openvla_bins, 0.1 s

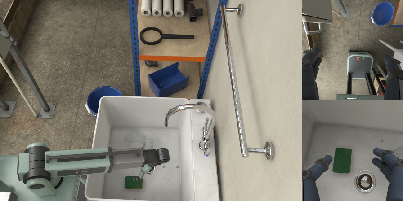R -88 359 1519, -58 42 70, -8 -88 46, 84, tips 0 -51 145, 12 49 147, -12 49 147. L -774 -298 1492, 0 56 83, 100 3 -2, 126, tips 0 75 145, 12 -74 147, -12 -74 147. Camera 1608, 0 -56 -83

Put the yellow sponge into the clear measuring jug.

132 137 134 124 128 132 170 128 128 128 128 128 128 128 128 128 128 128 128 128 128 128 255 128 128 128 128 128 128 128 128 128
